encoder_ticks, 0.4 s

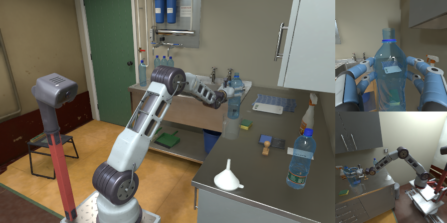R joints 15 36 88 0 -38 90, 1122 -231 1239, 96 -27 7, -27 -96 0, 68, tips 18 -44 147, 18 40 146, -18 40 146, -18 -42 147. Torso joints 402. Base. Camera -224 -475 1638, 82 42 -39, 46 -89 -1
2224,2462,3046,2048,1613,3069,68,18,-44,147,18,40,146,-18,40,146,-18,-42,147,402,0,0,2048

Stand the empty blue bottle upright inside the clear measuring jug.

2224,2533,3078,2048,1508,3070,54,18,-36,146,18,27,145,-18,26,145,-18,-27,145,402,0,0,2048
